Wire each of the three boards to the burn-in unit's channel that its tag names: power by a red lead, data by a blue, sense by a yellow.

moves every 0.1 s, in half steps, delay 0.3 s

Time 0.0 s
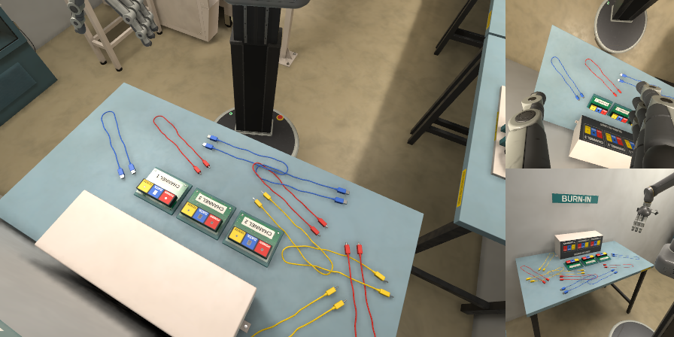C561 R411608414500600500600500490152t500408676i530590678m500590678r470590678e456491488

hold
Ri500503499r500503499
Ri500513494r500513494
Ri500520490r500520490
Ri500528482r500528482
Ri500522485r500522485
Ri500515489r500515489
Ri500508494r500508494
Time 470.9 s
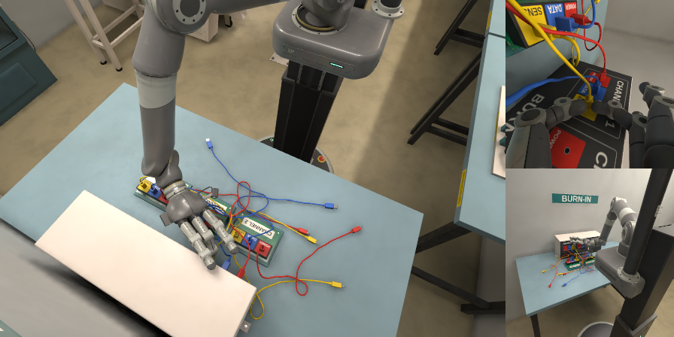C561 R474677288551532420534407485006t500483658i530594676m500512660r470594676e466565374

R494502483
R495502484
R495500484
hold
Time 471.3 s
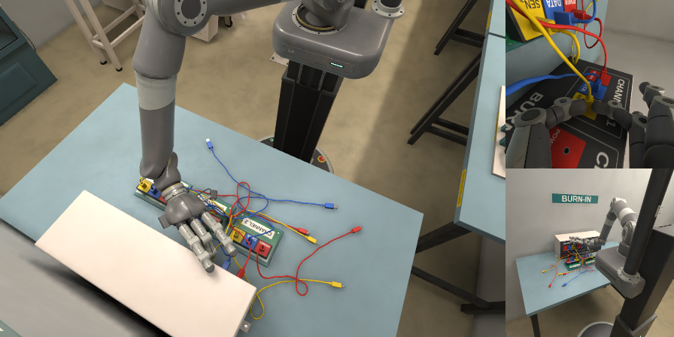C561 R474677286551532420534407485006t500483658i530594676m500513660r470594676e466566373

hold
R494500483
R493500481
hold
R493500481
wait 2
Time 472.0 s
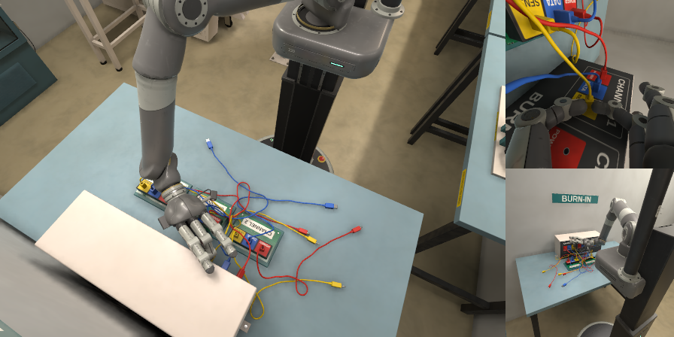C561 R474677286551532420534407485006t500483657i530594676m500513660r470594676e466566373

R497500490
R500500500t500515491m500476485
R501500502t500505497m500491496
Rt500499500m500501500
Rt500498500m500502500
Rt500497500m500503500
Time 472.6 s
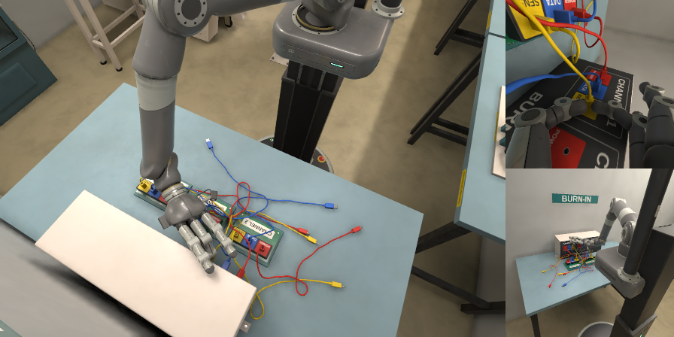C561 R474677286551532420534407485006t500483658i530594676m500512660r470594676e466566373

R502500499t500496500m500504500
Rt500495500i500515492m500506500r500514493
Ri500517491r500517491
Rt500499500i500520488m500502500r500521488
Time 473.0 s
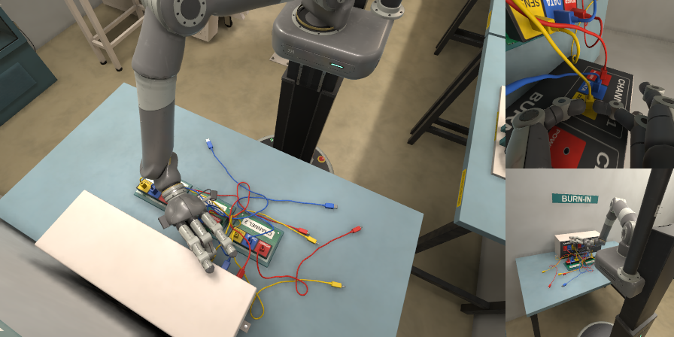C561 R474677286551532420534407485012t500480658i530594676m500516660r470594676e466566373

Ri500516489r500515490
R498498504t500499500i500513490m500502500r500512491
R490492515i500509493r500509493
R483484529500498500500
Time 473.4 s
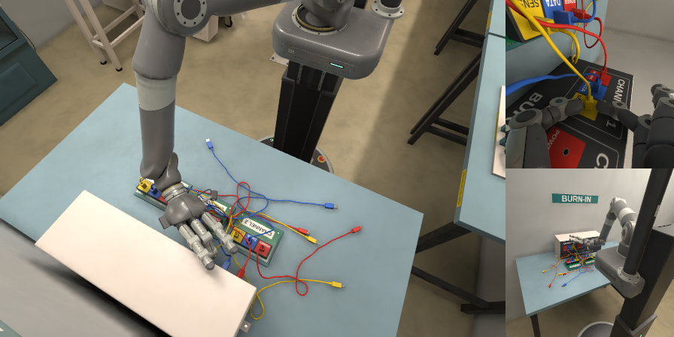C561 R474677286551532420534407485019t500477658i530615665m500520660r470615665e466566373

R481470542503492498500i500503498r500504497
R482458548507484496500
R486452546509480495500
R492452540509478495500
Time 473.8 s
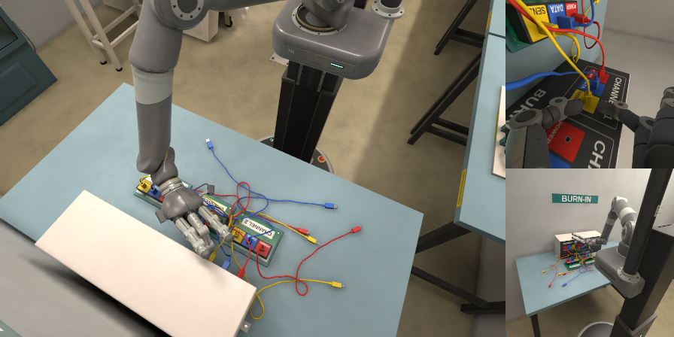C561 R471673292553532422534407485022t500477658i530624657m500522660r470624658e465562376

R495458534507482496500i500502498
R497468525505488497500
R499482514
hold
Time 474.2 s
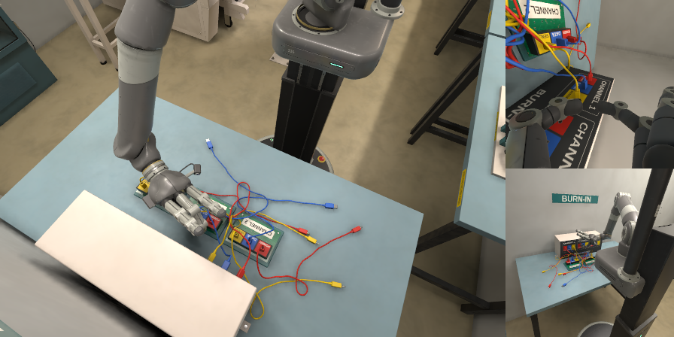C561 R469663302564535432533407484022t500476658i530623658m500522660r470625657e465555380

R500500500500498500500
hold
R502498499
R504482500503500505500
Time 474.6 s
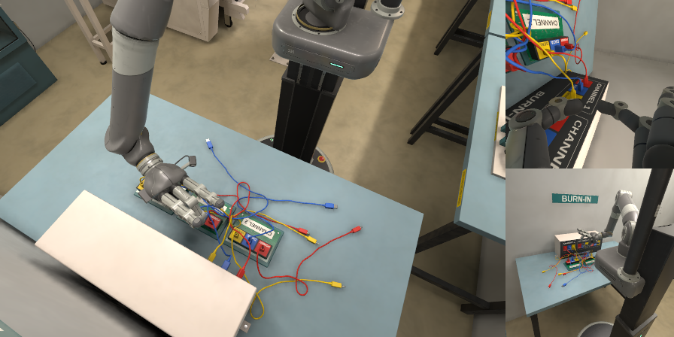C561 R468661303566535434533407484022t500476658i530623659m500522660r470625657e465553380

R508466498508500514500
R513468490518500529500
R516476481528500542500
R520482471532498549500
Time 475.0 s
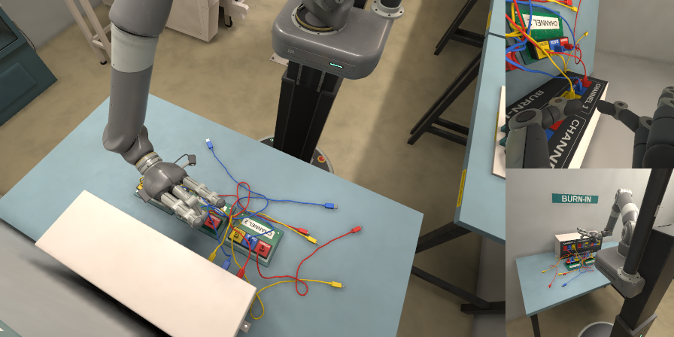C561 R469657303563543436540411479022t500476658i530623659m500522660r470625657e469547379

R521486466533498550500
R520490464532496546500e613440459
R519492465530496542500
R517494466530496542500
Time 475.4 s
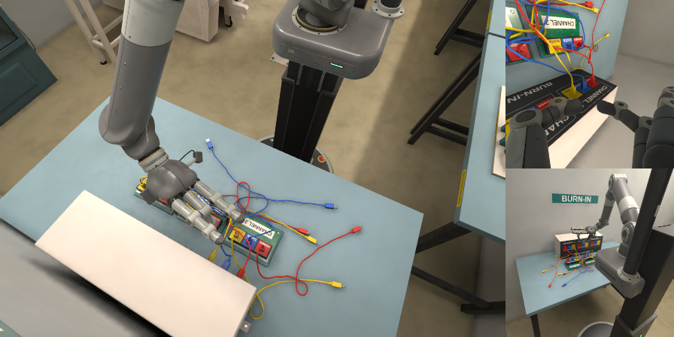C561 R473654297543576451568437462022t500476658i530623659m500522660r470625657e492527369

R518496468532496541500
R517498471531496540500
R512498477529496536500
R508500483528496535500
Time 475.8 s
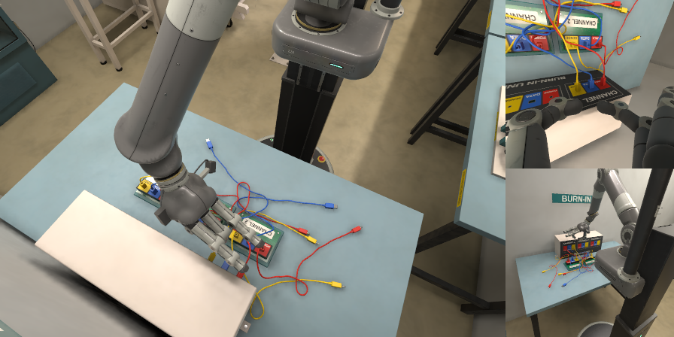C561 R476653292521592469582466455022t500476658i530623659m500522660r470625657e515521360

R507502489521498527500
R506506491515500517500
R501506497508500509500
hold
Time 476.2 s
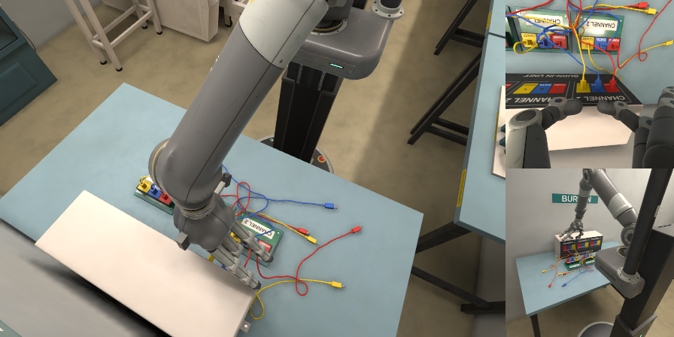C561 R478653288499599487588495453022t500476658i530623659m500522660r470625657e534524352

hold
hold
hold
hold
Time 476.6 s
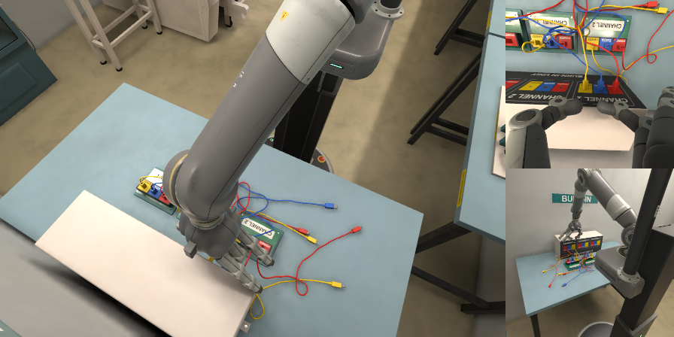C561 R478654288495599490588500453022t500476658i530623659m500522660r470625657e537526351

hold
R514496503501490497500
R530494507501480495500
R539498511502464492500
R545508512503450489500
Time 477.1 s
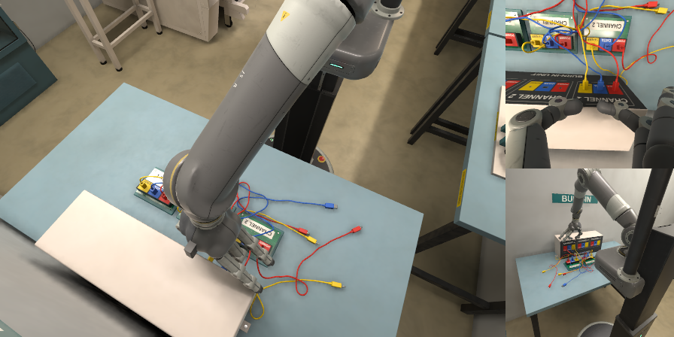C561 R480653288497600491591499458022t500476658i530623659m500522660r470625657e537525351

R552516513501444486500
R560520515501444486500
R569522517499448487500e483494506
R575526520500452488500e489496505
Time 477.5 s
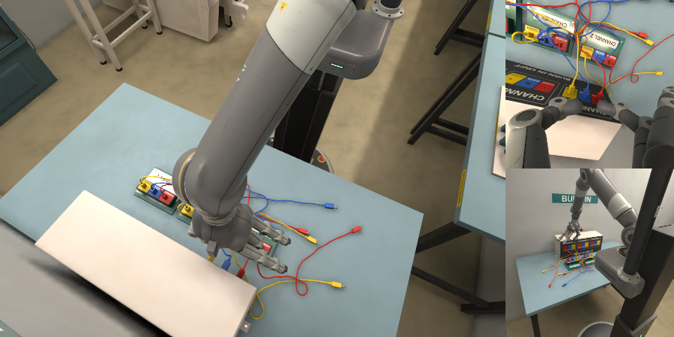C561 R491655291509599493599491495022t500476658i530623659m500522660r470625657e534523353

R582528520501456490500
R588530522503460489500
R590530520501460490500
R589530523502460492500
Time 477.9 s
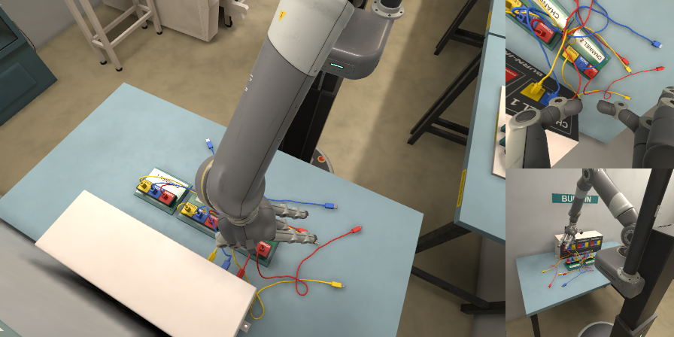C561 R506661295518598497595484527022t500476658i530623659m500522660r470625657e533522354

R588530522502460492500
R588530522500458493500
R587530520499458491500
R587528520498458492500e514512489
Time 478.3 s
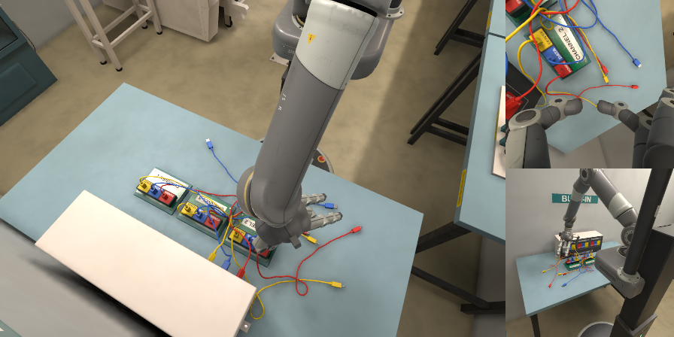C561 R527667300524597505581477555022t500476658i530623659m500522660r470625657e537524352

R585528521498456492500
R585528521498456492500
R582528520496456493500
R577526519495452491500
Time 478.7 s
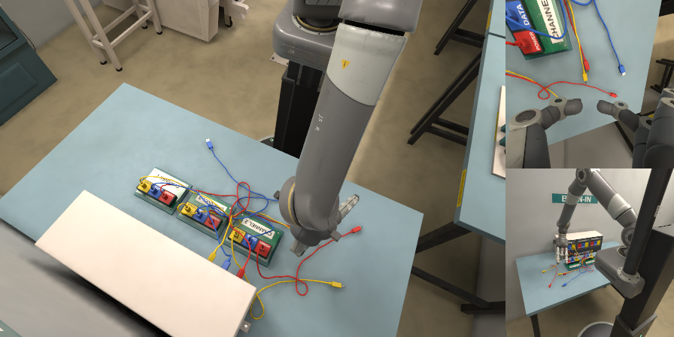C561 R548675305526595513553474581022t500476658i530623659m500522660r470625657e541526350

R569524517490448487500
R559522513486444485500
R553520514485442483500e506516491
R548518513482442483500e505514492
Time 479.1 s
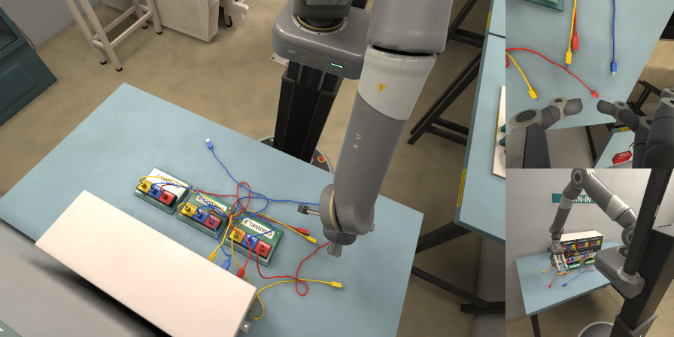C561 R563680308527595518521476595022t500476658i530623659m500522660r470625657e546530347

R542518512482444483500e506514491
R534520510483446484500
R529518506484452486500
R521518504487462489500e508514493
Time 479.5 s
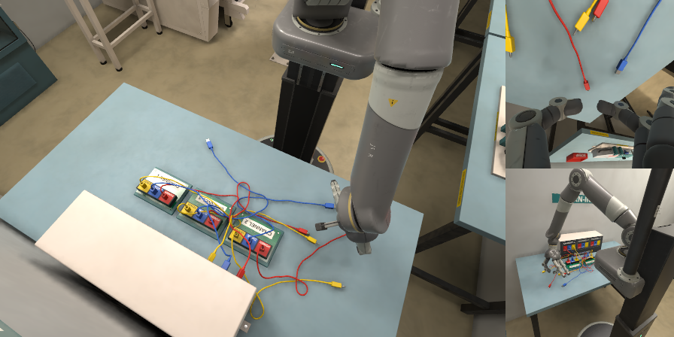C561 R574684311530593519475488596022t500476658i530623659m500522660r470625657e547533345

R512522504491478494500e516516492
R507522503496492498500e506516491
R502514499e499510494
Re499504498
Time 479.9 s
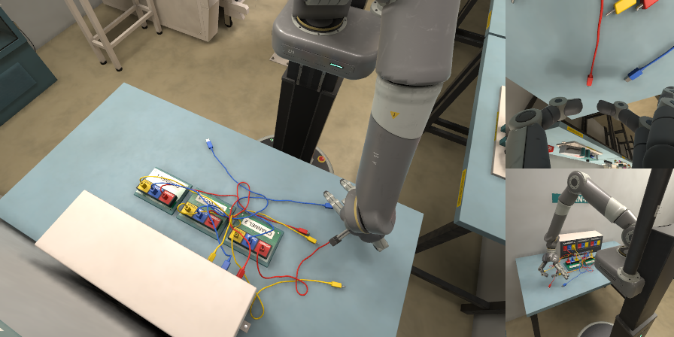C561 R579689313532593520448500585022t500476658i530623659m500522660r470625657e549537343

hold
hold
hold
R498500501
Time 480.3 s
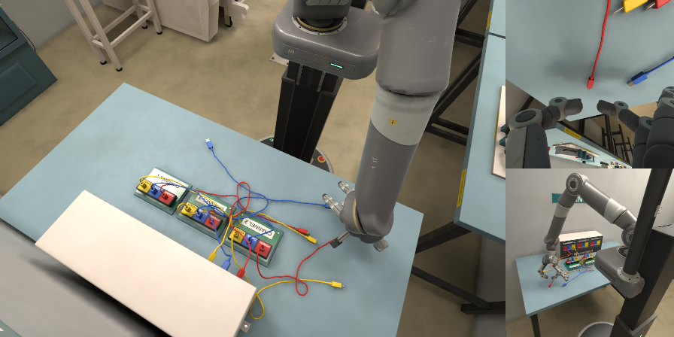C561 R580691312532593519447501585022t500476658i530623659m500522660r470625657e549539343

hold
hold
R502514503509504495500
R505528504516510488500
R504540502524516481500
